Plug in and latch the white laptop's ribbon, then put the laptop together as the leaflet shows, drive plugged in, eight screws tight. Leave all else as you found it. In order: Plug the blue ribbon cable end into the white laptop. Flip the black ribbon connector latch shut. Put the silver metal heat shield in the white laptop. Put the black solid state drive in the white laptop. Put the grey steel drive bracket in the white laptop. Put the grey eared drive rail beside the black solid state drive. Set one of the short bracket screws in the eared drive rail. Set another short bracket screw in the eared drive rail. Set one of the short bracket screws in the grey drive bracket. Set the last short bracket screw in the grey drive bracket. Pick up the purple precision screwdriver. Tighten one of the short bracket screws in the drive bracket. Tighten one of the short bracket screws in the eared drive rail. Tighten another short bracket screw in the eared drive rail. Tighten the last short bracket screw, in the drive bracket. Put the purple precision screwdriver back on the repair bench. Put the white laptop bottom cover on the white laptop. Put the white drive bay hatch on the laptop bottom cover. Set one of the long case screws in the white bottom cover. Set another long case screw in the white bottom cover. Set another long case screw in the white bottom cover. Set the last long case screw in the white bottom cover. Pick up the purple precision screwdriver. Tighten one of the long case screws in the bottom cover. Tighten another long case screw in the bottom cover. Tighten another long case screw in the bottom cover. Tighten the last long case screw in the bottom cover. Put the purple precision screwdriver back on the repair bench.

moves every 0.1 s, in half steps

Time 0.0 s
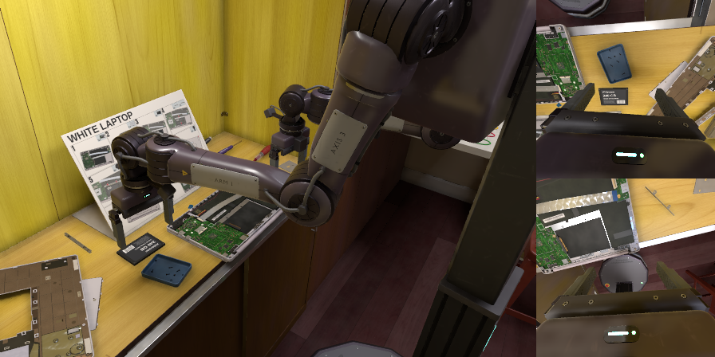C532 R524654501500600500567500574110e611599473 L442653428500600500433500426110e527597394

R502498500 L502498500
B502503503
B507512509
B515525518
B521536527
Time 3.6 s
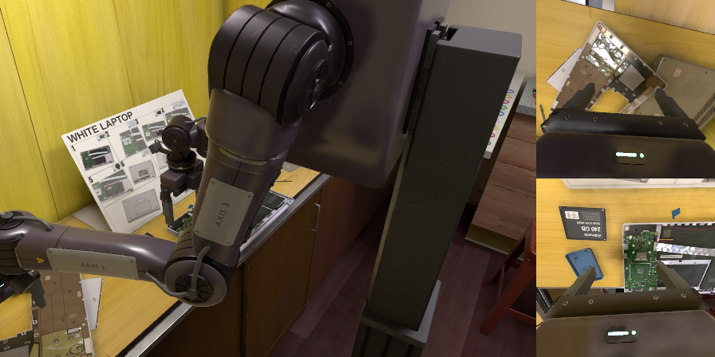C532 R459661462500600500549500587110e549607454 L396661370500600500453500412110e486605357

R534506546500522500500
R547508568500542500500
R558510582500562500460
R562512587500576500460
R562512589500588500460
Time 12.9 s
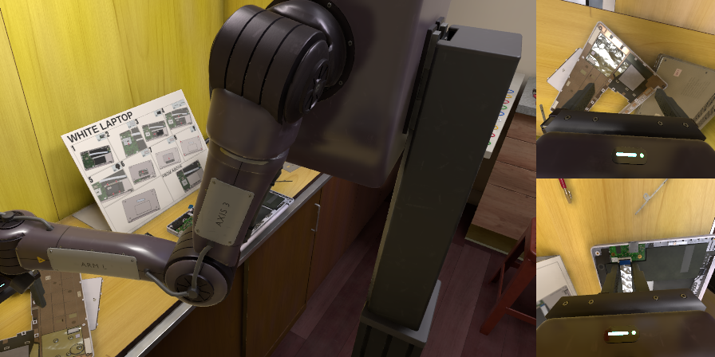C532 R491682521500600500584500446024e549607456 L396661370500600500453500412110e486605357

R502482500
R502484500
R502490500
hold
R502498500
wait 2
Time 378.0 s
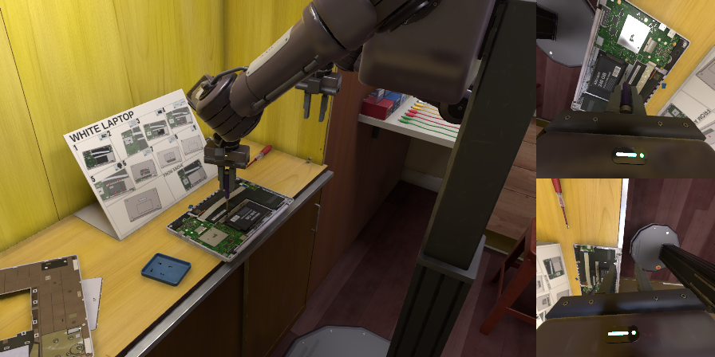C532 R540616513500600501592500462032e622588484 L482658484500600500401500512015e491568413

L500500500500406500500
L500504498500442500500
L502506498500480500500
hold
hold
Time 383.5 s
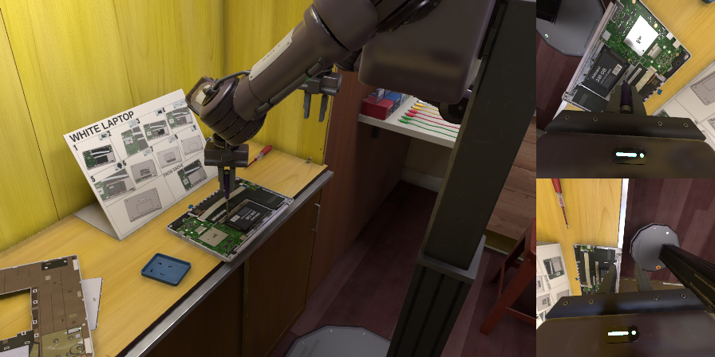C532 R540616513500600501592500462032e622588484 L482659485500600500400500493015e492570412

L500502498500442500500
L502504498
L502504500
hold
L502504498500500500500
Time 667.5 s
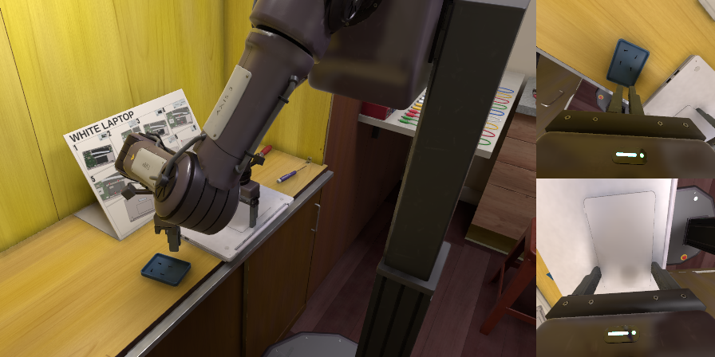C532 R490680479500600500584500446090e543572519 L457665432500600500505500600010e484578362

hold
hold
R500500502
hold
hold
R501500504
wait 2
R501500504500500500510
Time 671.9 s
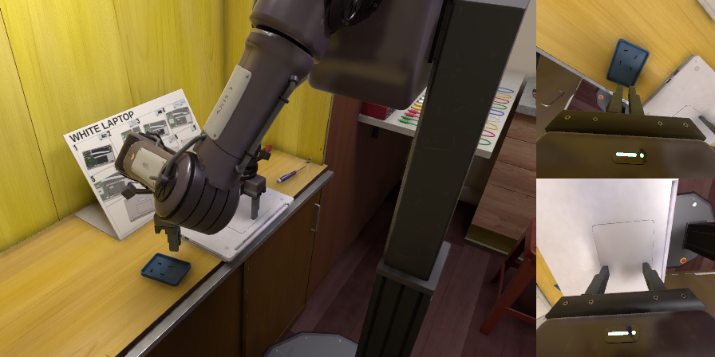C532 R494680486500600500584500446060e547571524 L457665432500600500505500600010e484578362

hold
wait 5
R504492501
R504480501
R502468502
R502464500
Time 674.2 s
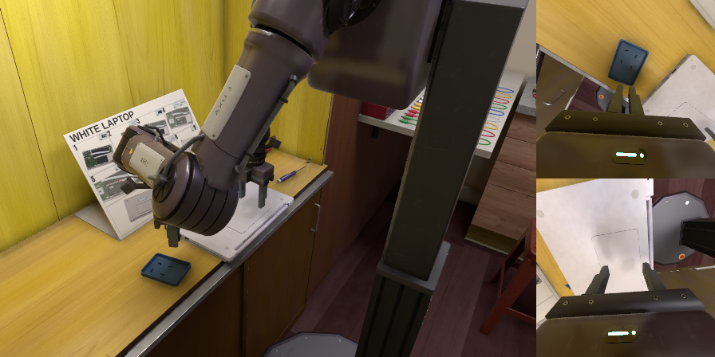C532 R499670487500600500580500440060e555569531 L457661431500600500505500600010e484577361

R577480516507588503500 L503470497
R571480518507596505500 L503478497
R567482516506602507500 L502488498
R563482515506602507500
R563482515506602509500
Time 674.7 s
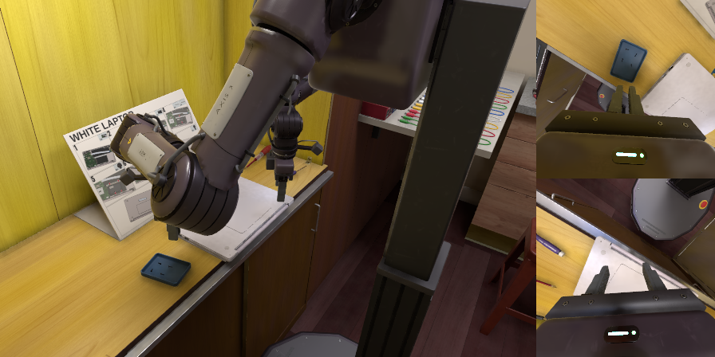C532 R519665492499600506505507400060e577570535 L457656430499600500505500600010e483577360

R563482515506602511500e581498495
R565484515506602511500
R565482515505600513500
R567480516505594515500
R569480516505586513500
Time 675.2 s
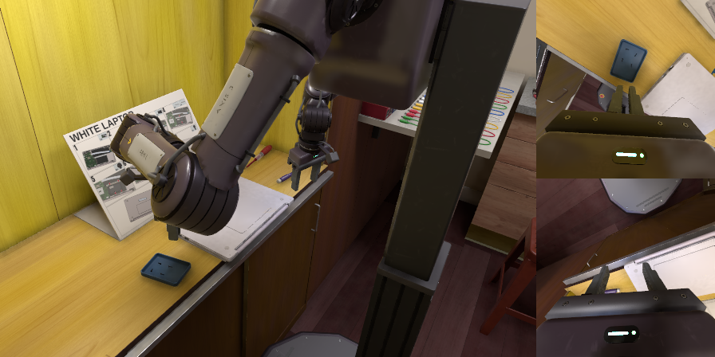C532 R538659497497599514416505447060e599566535 L457656431499600500505500600010e483577360

R564484513503568512500
R553486511502546508500
R541488508501524504500
R526492505
R515496501
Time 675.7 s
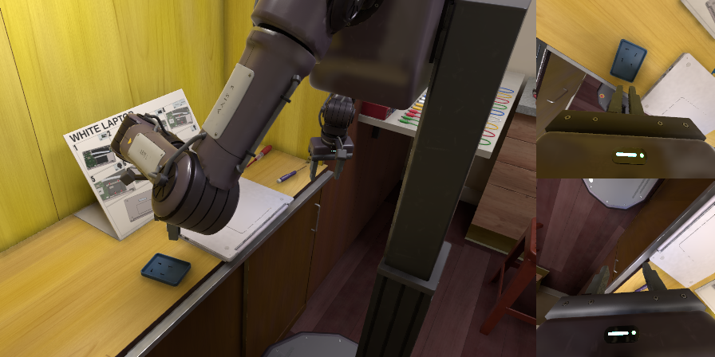C532 R551656500497599517402500482060e609555539 L457656431499600500505500600010e483577360

hold
hold
hold
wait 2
R502502498 L502498498
L501498496
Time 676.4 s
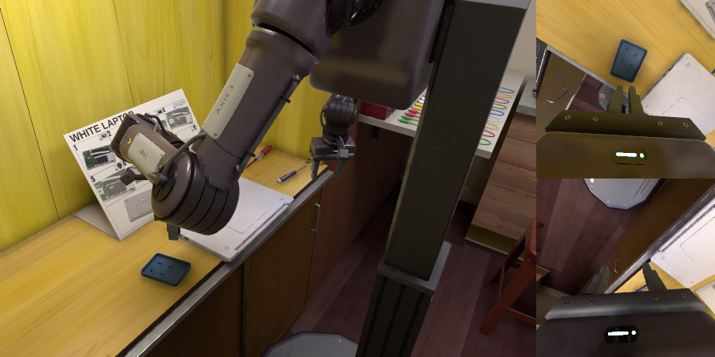C532 R551656499497599517402500482060e609555539 L457656431499600500506500600010e483577360

hold
hold
hold
B499497500
B494486500
B487471500
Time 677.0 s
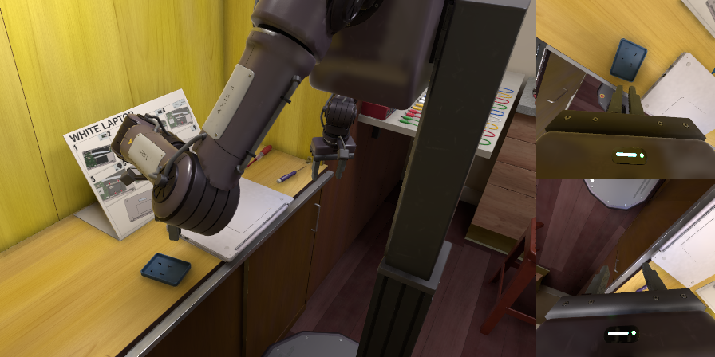C532 R552656500498598517402501482060e611555540 L458656431499600501505499600010e485577361

B481459499
L514494509 B478453499
B478452499
B481457499
B485468499
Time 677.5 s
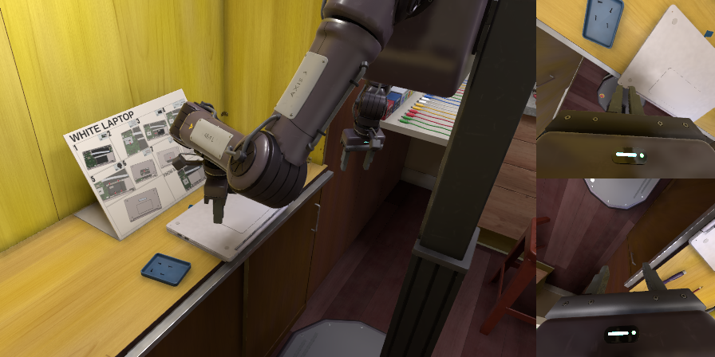C532 R577656516497599516402500482060e634555555 L483655448498600500506500600010e507577377

B492483500
hold
hold
hold
hold
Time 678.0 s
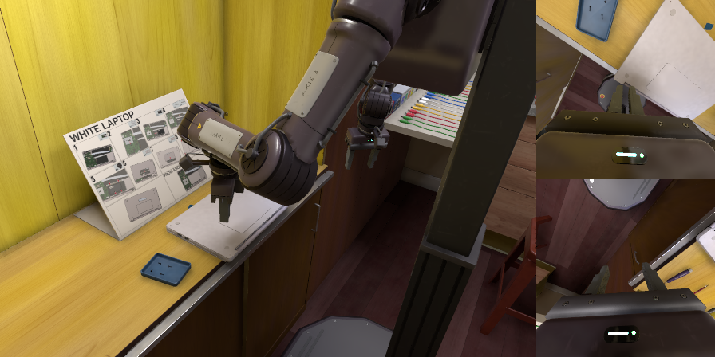C532 R578656517497599517402500482060e637555557 L484656449499600500506500600010e511577379

hold
hold
hold
hold
L497500497
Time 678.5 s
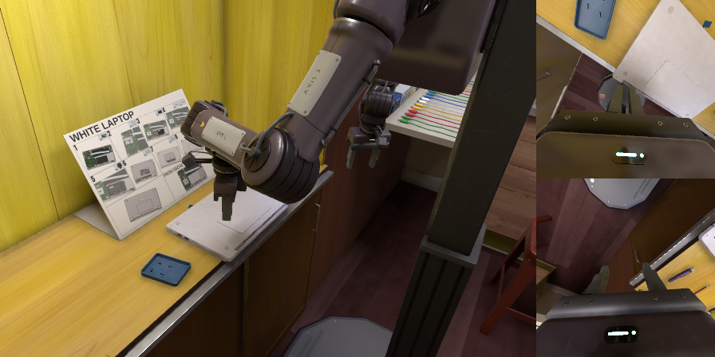C532 R580656518497599517402500482060e638555558 L485656450499600500506500600010e511577379

hold
R502504498 L502504498
R504516499e500518500 L504516499e500518502
R504532499e500536500 L504532499e498536502
R502546500e500546500 L502544500e498544502
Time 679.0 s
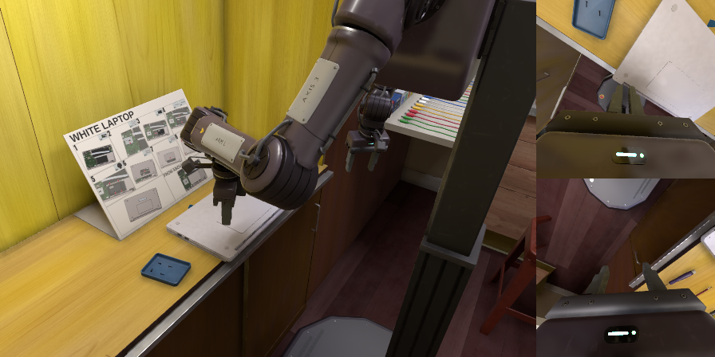C532 R579660518497599517402500482060e637558557 L485660449499600500506500600010e511581379

R502552500e498546498 L500550498e500542502
R502548498e498544498 L500548498e500542502
R502540498e500542500 L502542500e500542502
R502534498e500540500 L502534500e498540502
R502526500e502538502 L502524498e497540503
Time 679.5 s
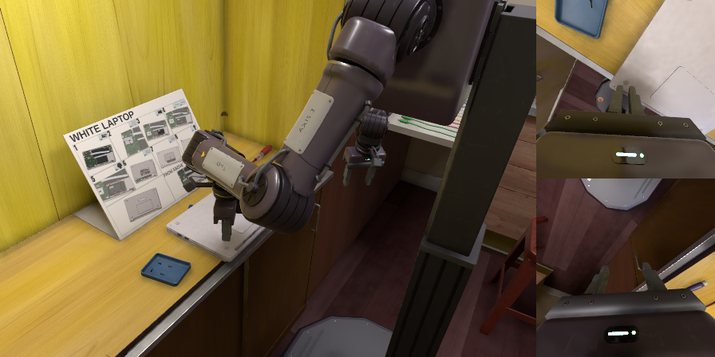C532 R579672518497599517402500482060e637570557 L485672450499600500506500600010e511592379

L500510498
hold
R502500498
hold
hold
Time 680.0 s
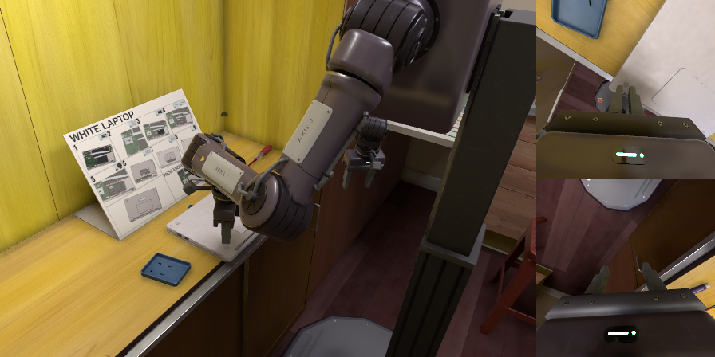C532 R579674518497599517402500482060e637573558 L485674449499600500506500600010e511595379

hold
hold
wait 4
L497484495500502500500e485490497
L488472490500508500500e467476491
L464470473500530500500e449452480
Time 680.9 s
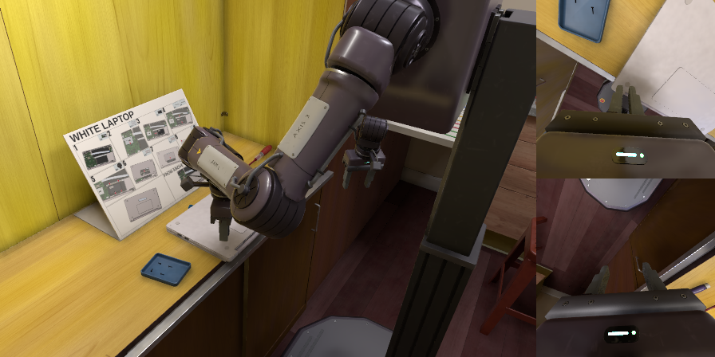C532 R579674518497599517402500482060e637573558 L483670448499600500512500599010e507592378

L443476455500554500500e436432469
L429484444500578500500e438422466
L424488439498592498500e456436475
L422488441500590498500
L430490448500580500500
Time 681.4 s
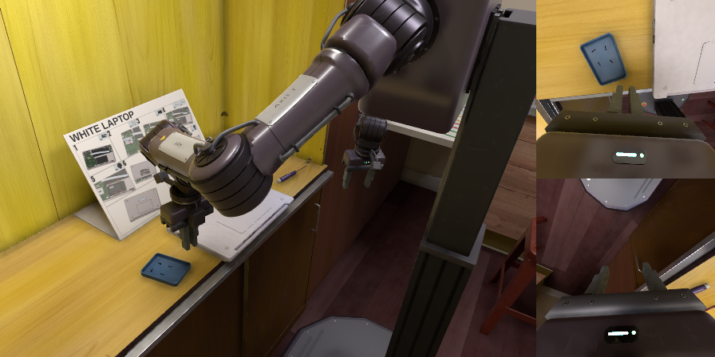C532 R579674518497599517402500482060e637573557 L463666433500600500576500565010e494575370

L443492455500558500500
L458494466500536500500
L470496476500518500500
L480496484
hold
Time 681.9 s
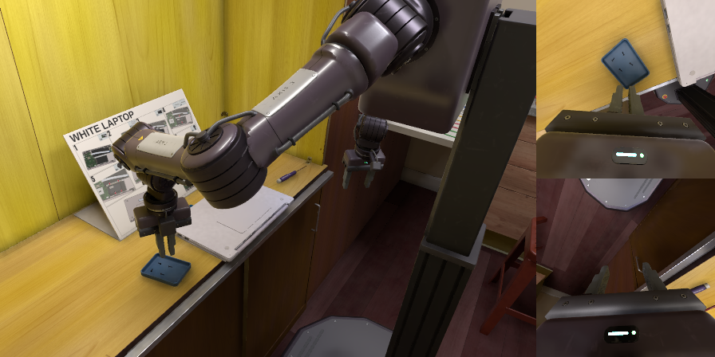C532 R579674518497599517402500482060e637573558 L453665426500600500589500545010e492571369

L500498498
hold
hold
hold
hold
L502498502
hold
hold
hold
hold
hold
L502500500
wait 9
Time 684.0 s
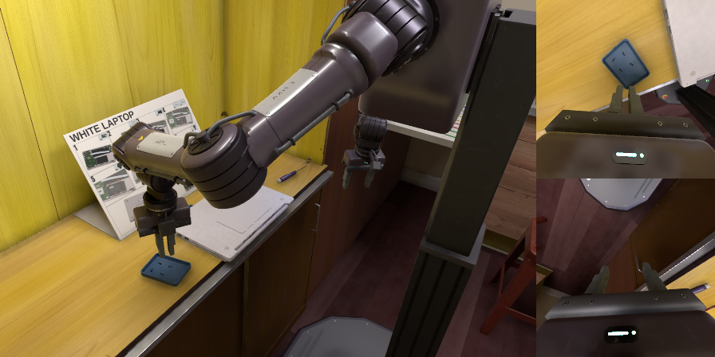C532 R579674518497599517402500482060e637573557 L453665426500600500589500545010e492571369

L495508503500494500503
L485520505500484500500
L479528508500462500500
L479530508500440502500
L481532508500428502503
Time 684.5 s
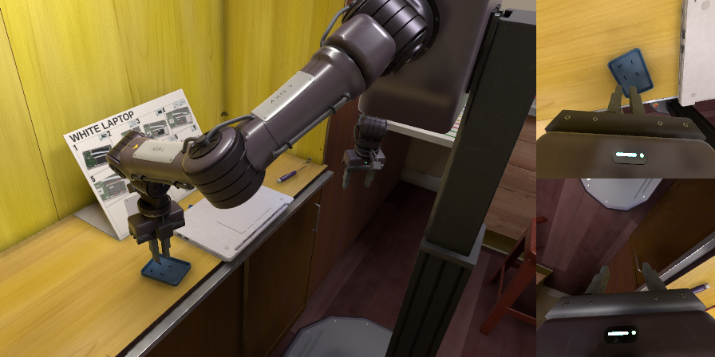C532 R579674518497599517402500482060e637573558 L449670428500600500578500563013e492575374

L485532505500424500497
L489532504500434500500
L493530504500448502500
L498524500500466502500
L500518500500482500500
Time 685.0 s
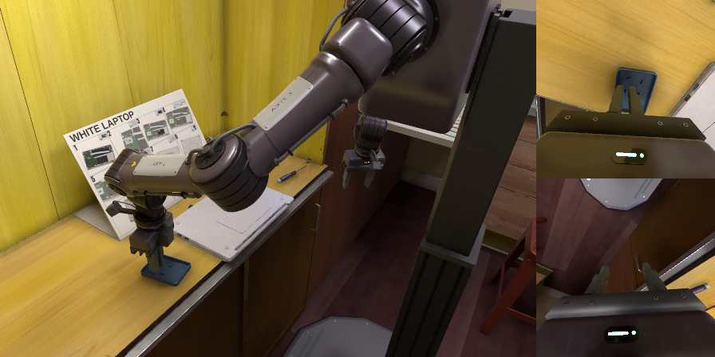C532 R579674518497599517402500482060e637573558 L445679429500600500529500596010e493580379

L502510500
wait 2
L502498500500500500503
hold
L502498500
hold
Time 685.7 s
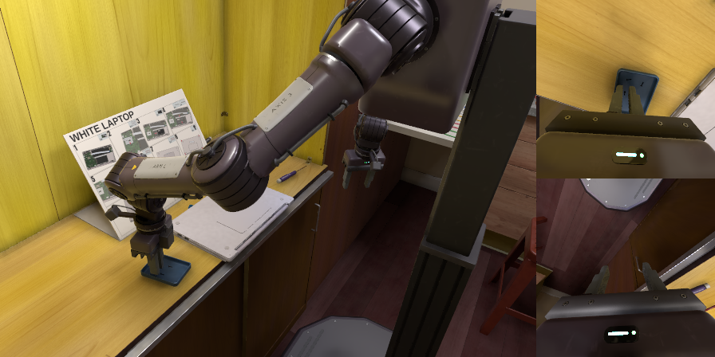C532 R579674518497599517402500482060e637573558 L445681429500600500525500597010e493581381

L502498500500500502497
hold
hold
hold
hold
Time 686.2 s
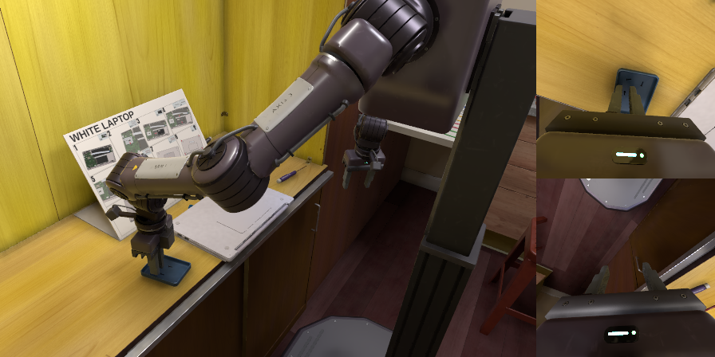C532 R579674518497599517402500482060e637573558 L445681429500600500525500597009e494581380

hold
hold
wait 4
L502506498
L502512498
L502512500
